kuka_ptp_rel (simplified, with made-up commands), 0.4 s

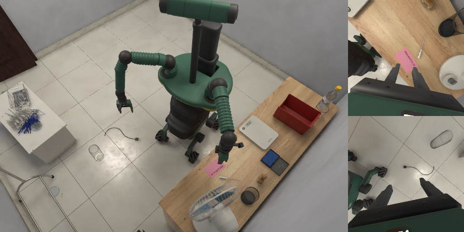R joints 44 63 12 104 -41 17 -39, 393 -415 223, -1 0 -100, 64 -77 0, 88. L joints 22 32 -21 69 11 81 76, 475 480 632, 0 0 -100, 89 45 0, 40. Torso joints 483. Base. Camera 1031 564 1918, -42 -31 -85, -58 81 -1

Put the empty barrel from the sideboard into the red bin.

R: PTP_REL {A1 -0.06, A2 -0.05, A3 -0.04, A4 0.07, A5 0.00, A6 -0.04, A7 0.05}
L: PTP_REL {A1 0.06, A2 0.04, A3 0.01, A4 -0.03, A5 0.03, A6 0.01, A7 -0.05}
SET_base({forward 1.7, left 44.8, turn_left -0.83})
